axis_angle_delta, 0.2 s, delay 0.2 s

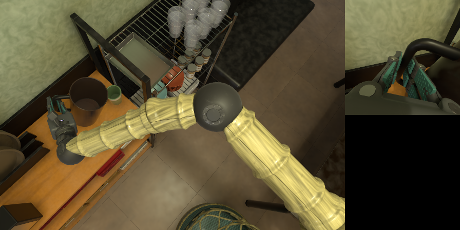R 1039 32 88, 90 -27 -35, -38 -88 -28, 15. Camera 555 0 938, 16 -26 -95, -74 -67 6

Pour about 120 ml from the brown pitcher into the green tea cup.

position: 0.2 -0.5 1.1; rotation: 0.49 -0.34 0.81 15.2; gripper: 0.0
